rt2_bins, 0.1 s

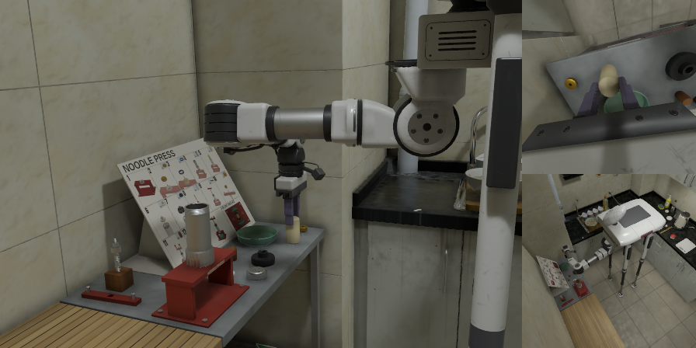R 606 -297 70, 0 0 -100, 0 100 0, 34. Base. Camera 126 920 501, 41 -88 -23, -91 -42 -4

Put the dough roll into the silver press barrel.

0 128 129 136 128 128 128 181 128 128 128
